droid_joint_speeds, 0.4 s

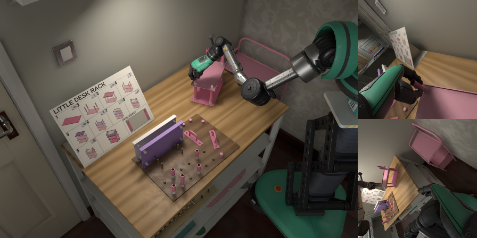R joints 8 55 -32 118 -81 56 -120, 306 -51 255, -49 86 -13, 64 26 -72, 96, tips 15 -12 123, 21 106 124, 4 106 125, -13 107 122, -28 104 102. L joints -1 43 16 87 1 -95 90, 340 646 168, 3 8 -100, 30 -95 -7, 6, tips 15 -36 124, 25 -58 125, 7 -57 124, -10 -43 56, -22 -42 51. Torso joints 381. Base. Camera -848 728 1152, 68 0 -74, 0 -100 -1

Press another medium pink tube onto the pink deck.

[0.00, 0.00, 0.00, 0.00, 0.00, 0.00, 0.00, 0.00, 0.000, 0.000, 0.000, 0.000, 0.000, 0.000, 0.000, 0.000, 0.000, 0.000, 0.000, 0.000, 0.000, 0.000, 0.000, 0.00, 0.00, 0.00, 0.00, 0.00, 0.00, 0.00, 0.87, -0.004, 0.043, 0.012, 0.005, -0.025, 0.007, 0.001, -0.025, 0.007, 0.000, 0.000, 0.000, 0.000, 0.000, 0.000, 0.000, 0.000, 0.000, 0.000]
